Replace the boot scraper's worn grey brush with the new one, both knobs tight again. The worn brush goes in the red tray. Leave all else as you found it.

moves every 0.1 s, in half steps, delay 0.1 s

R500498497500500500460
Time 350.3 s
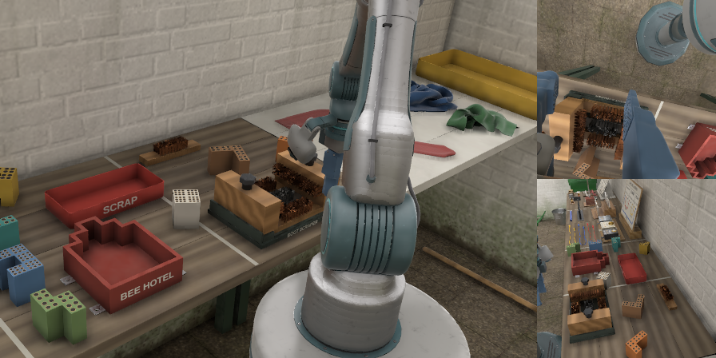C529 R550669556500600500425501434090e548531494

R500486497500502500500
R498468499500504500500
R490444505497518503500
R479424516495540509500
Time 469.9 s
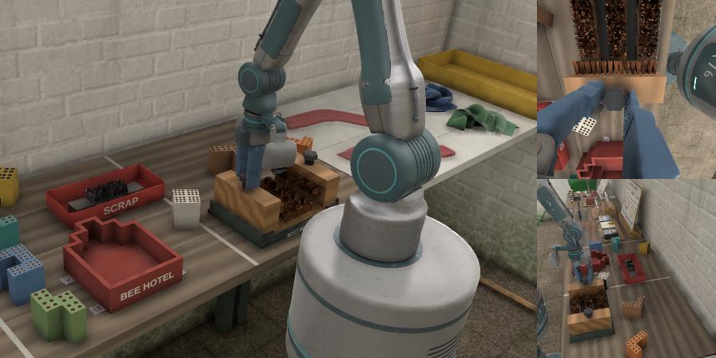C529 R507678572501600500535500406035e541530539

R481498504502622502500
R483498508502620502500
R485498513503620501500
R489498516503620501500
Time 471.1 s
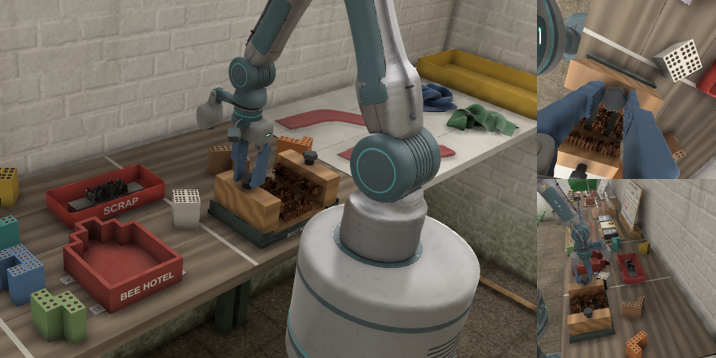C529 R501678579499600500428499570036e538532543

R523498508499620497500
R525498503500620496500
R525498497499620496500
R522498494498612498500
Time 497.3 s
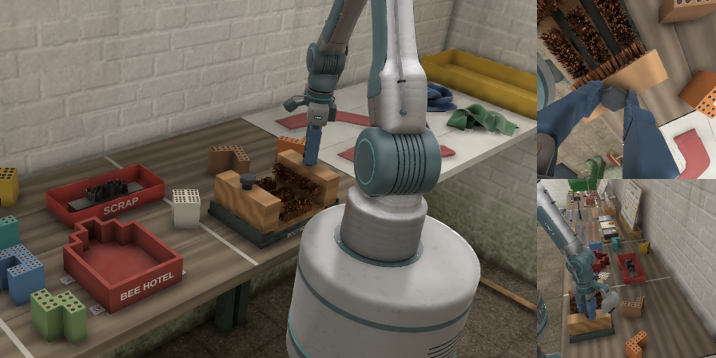C529 R544679618499600501518499598036e557536563

R515498485497622499500
R511498485497614500500
R506498487497572500500
hold
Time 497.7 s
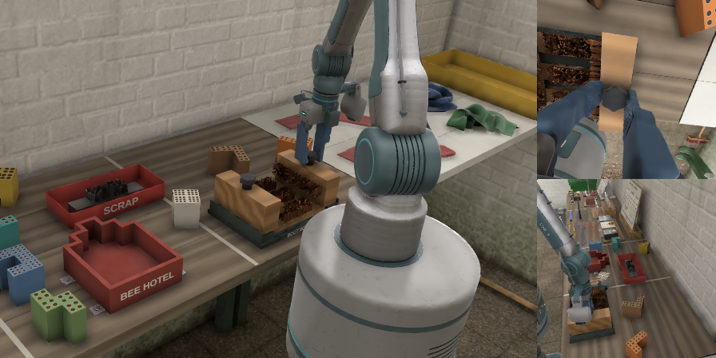C529 R547679615500600501587500549036e559536562

R502498496498504499500
hold
hold
R501498498500500500512
hold
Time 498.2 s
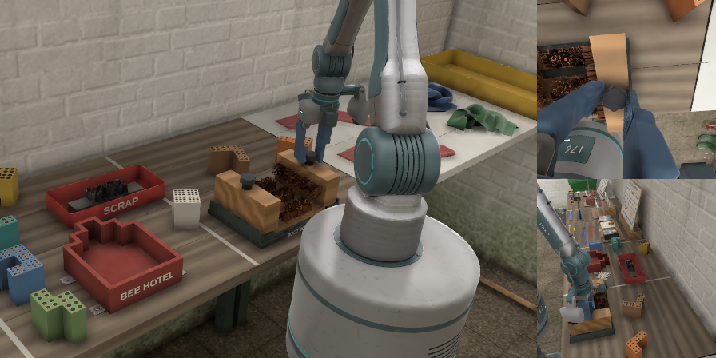C529 R548679615500600500592500539036e559536562

hold
hold
R498496499500492500500
R497496507500450500500
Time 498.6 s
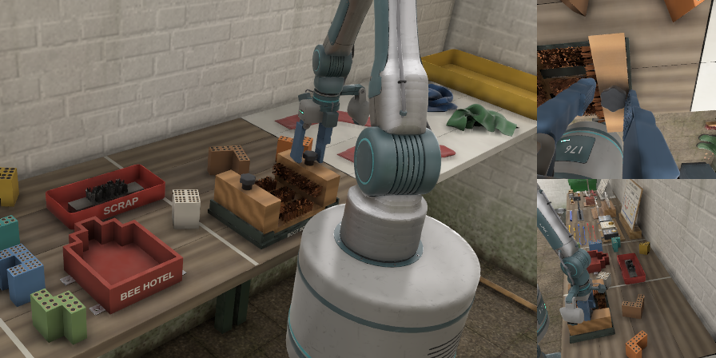C529 R548679615500600500592500539048e559536562

R495498515499406502500
R489500514501382503500
R482500511501378501500
R479498505503378501500
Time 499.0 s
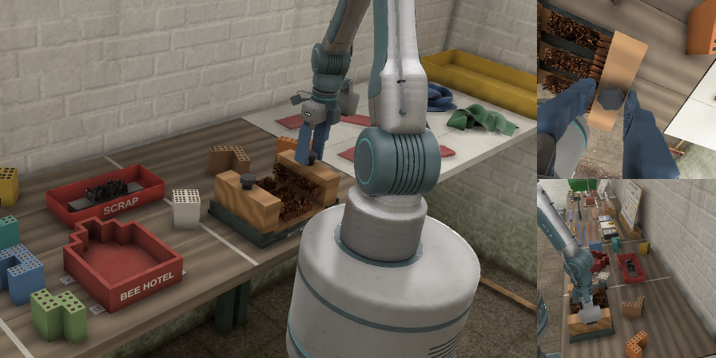C529 R547679618500600499556501583048e558537563

R477498500501380502500
R477498493500380502500
R479498490500380500500
R482498484500378500500
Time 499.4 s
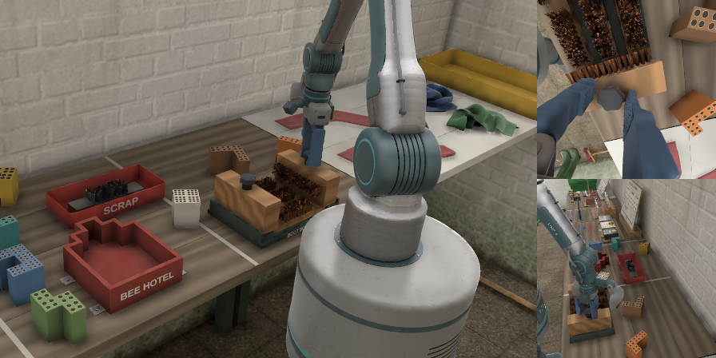C529 R542680619500600500470500595048e556537564

R484498479501378503500
R488498478500380503500
R492498477501380502500
R497500475500380500500
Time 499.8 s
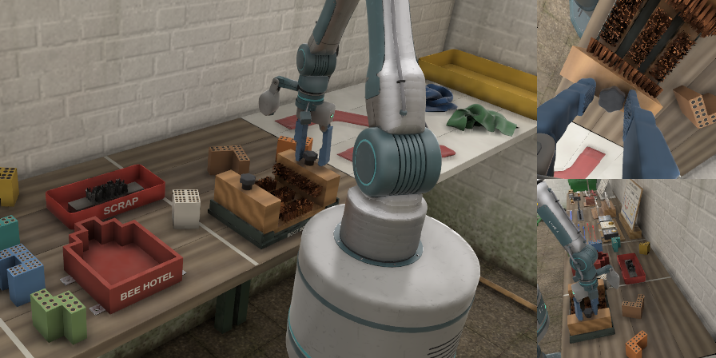C529 R538680615500600500407500536048e554537562

R504500473500380500500
R508498475500380500500
R513498477499378502500
R517498482499378502500
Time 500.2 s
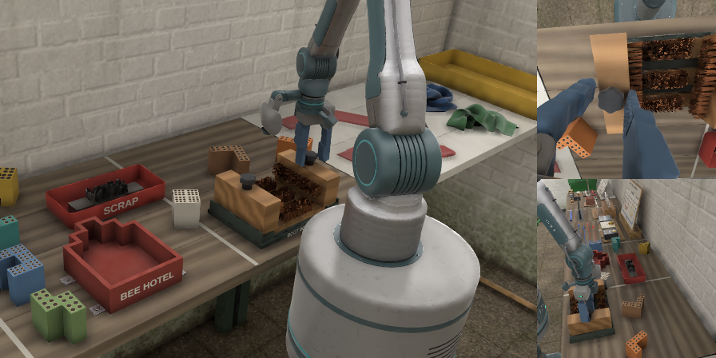C529 R539680610500600501413500450048e554535560

R521498487500380500500
R522498490500380500500
R524500495500378500500
R521500505500378500500
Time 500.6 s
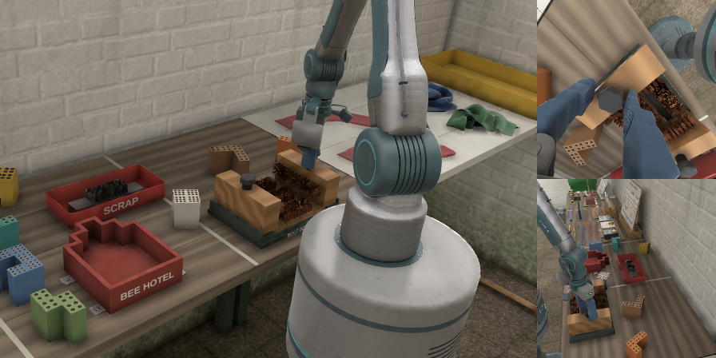C529 R543680608499600500485500401048e557534558

R515498511500388500477
R508498507501430498500
R504498500501474498500
hold
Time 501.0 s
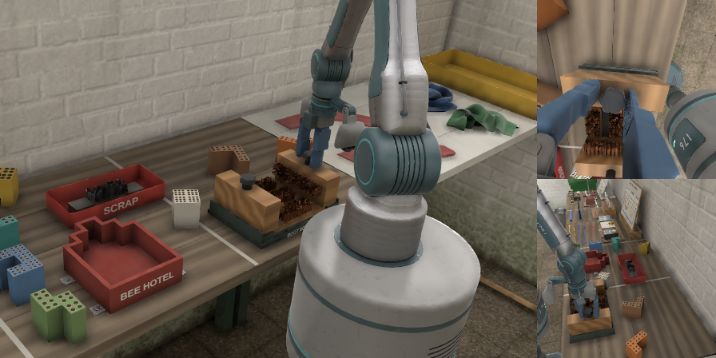C529 R546680610500600500556500417036e558535560

R499498494502508501500
R493498493502550501500
R487498491502596501500
R481498493502618501500
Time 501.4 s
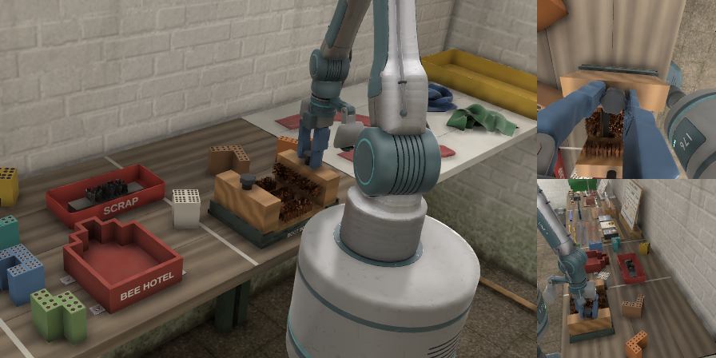C529 R546680609500600499546499411034e558535560

R480498497502622501500
R482498501502622500500
R483498507502620500500
R487498510502620499500
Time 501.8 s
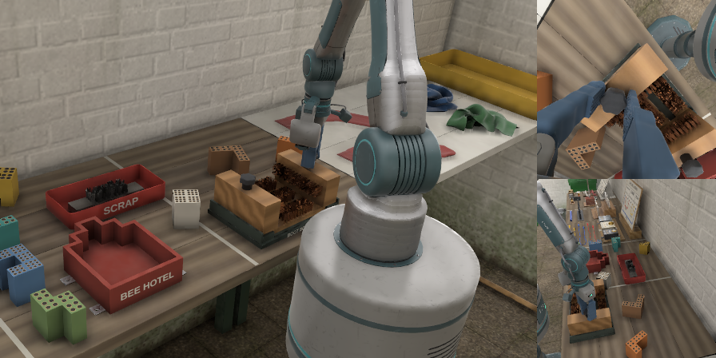C529 R542680609500600499460499408034e556535560

R489498513503620500500
R494498516504622498500
R498498517502622496500
R502498517501620496500
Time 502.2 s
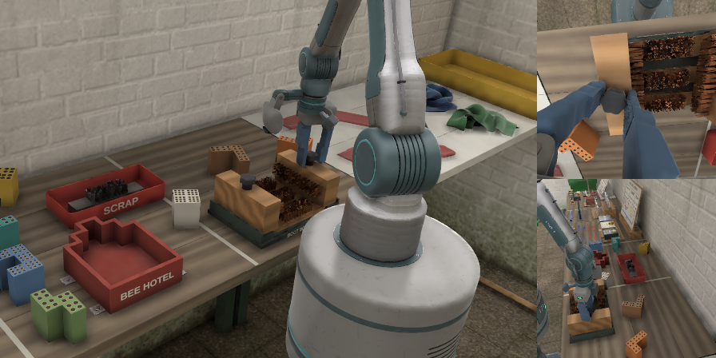C529 R539680612499600499404499474034e555536561

R507498516502620496500
R511498514501620496500
R514498513500620496500
R519498509499620496500
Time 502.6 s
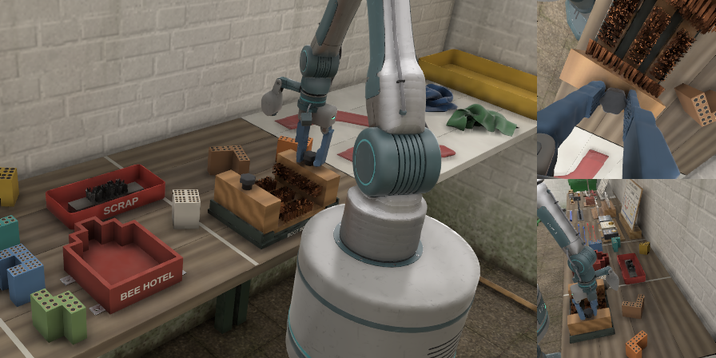C529 R540681616498600500419498559034e555537563

R520498504498620496500
R522498501496620495500
R522498496495620496500
R520496491496620498500
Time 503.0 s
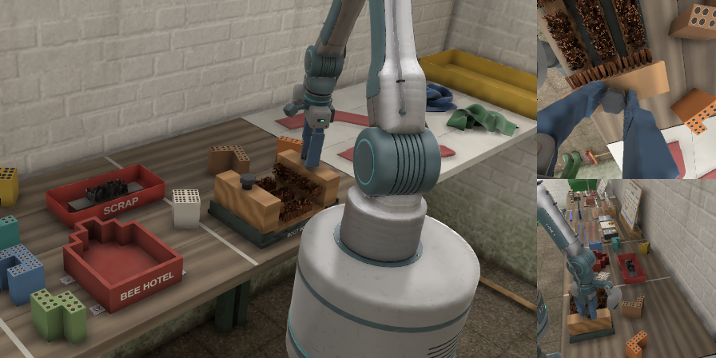C529 R543681618499600502496498600034e557537564

R520496488496620499500
R517496484496622500500
R513496481497614500500
R506496487499574499500
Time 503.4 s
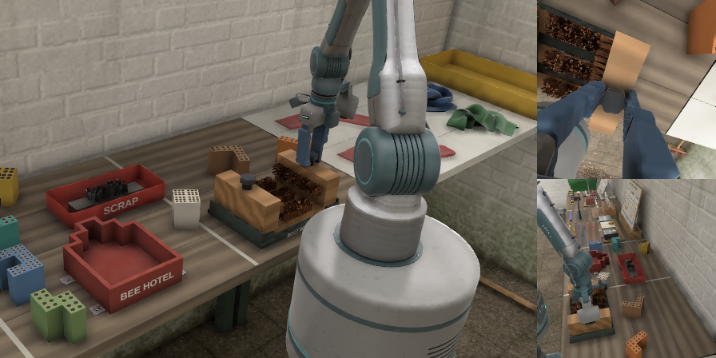C529 R547681616500600501574500567035e558537563

R500494496500532500500
hold
hold
R499494502499504502516
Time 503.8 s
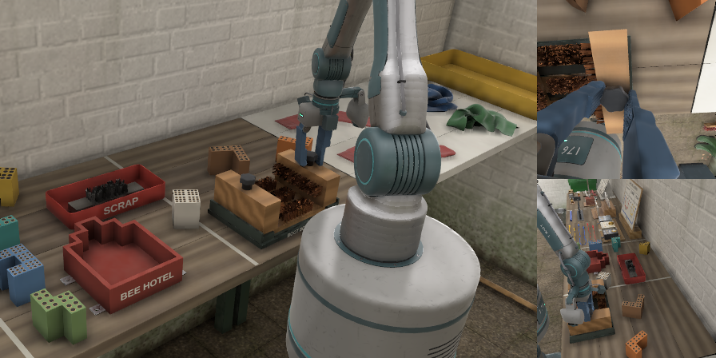C529 R548681614501600500592499540034e558536563

hold
hold
hold
R499496497
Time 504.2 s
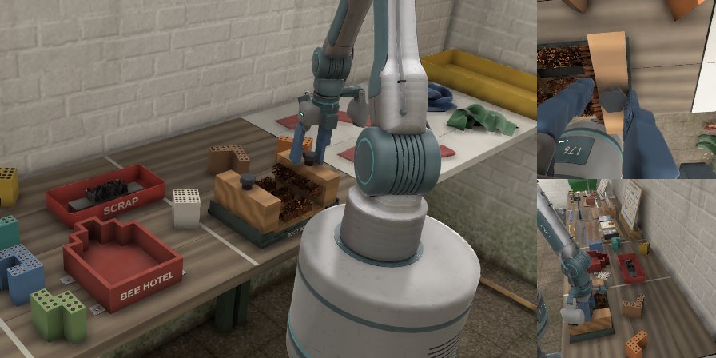C529 R548681615500600500592500539050e559536563

R503482499
R505462498500498500520
R498438490500488500500
R484422482502476501500
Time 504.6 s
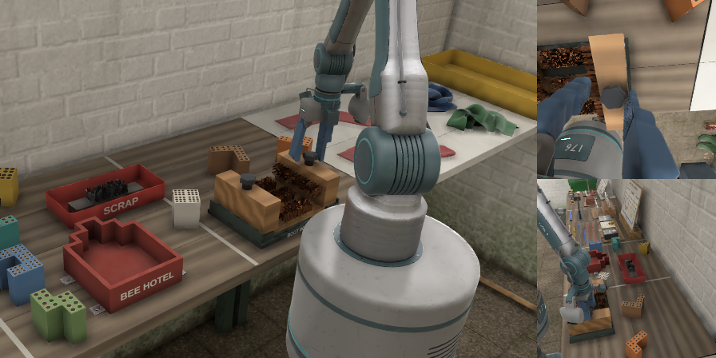C529 R548677615500600499592500539064e560535560

R464420468502454501500
R448428452500434500500
R442432447498426499500
R441434446497424500500
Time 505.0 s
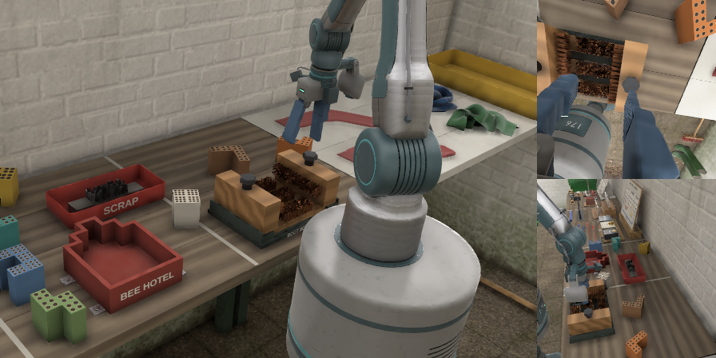C529 R542661609500600501575500566070e560528544

R444436448498426501500
R447440451499430503500
R457450460499444503500
R471466474498462501500
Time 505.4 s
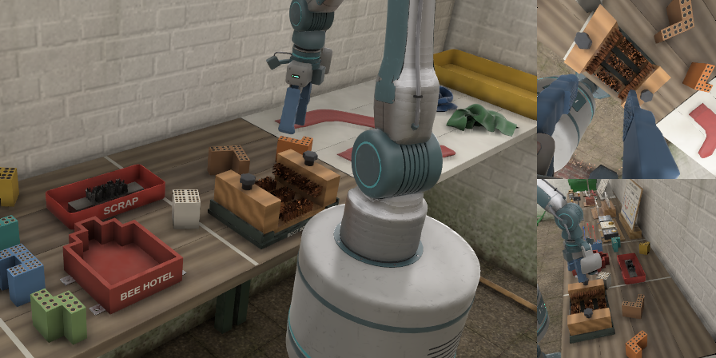C529 R529648599500600501530499595070e561524530

R485482487498480500500
hold
R500498498
hold
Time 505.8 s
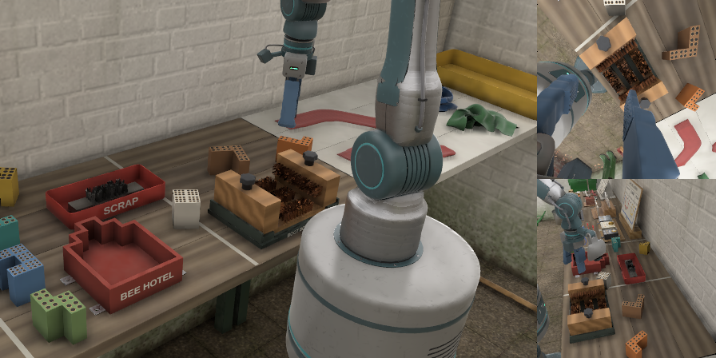C529 R525643595500600500512500599070e562524526

hold
hold
hold
R500498498
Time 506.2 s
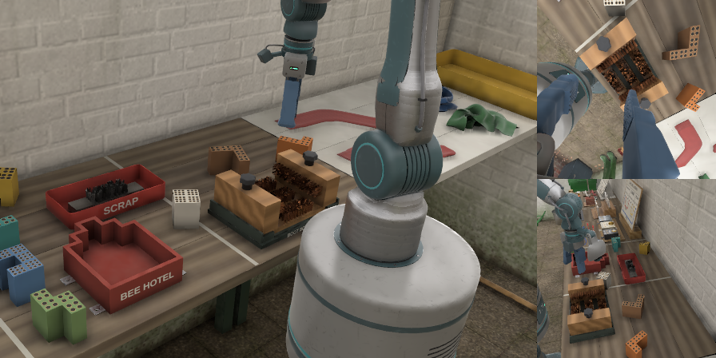C529 R525643595500600500512500599070e562524526

hold
hold
hold
